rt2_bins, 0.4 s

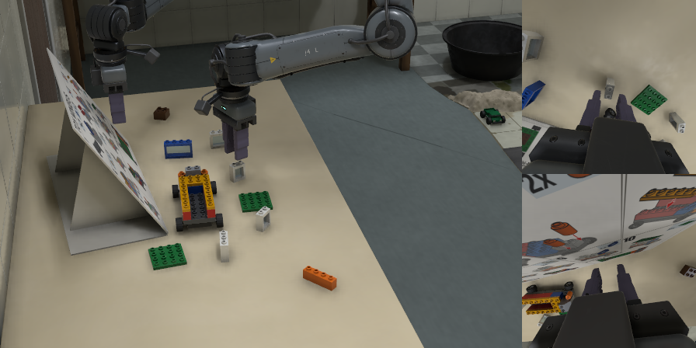R 268 -242 137, 0 0 -100, -69 -73 0, 29. L 178 6 73, 0 0 -100, 37 93 0, 29. Base. Camera 1465 940 925, -72 -49 -50, -55 84 -3

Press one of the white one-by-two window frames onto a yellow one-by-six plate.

0 128 128 128 128 128 128 176 127 128 102 128 128 128 175 128 128 128
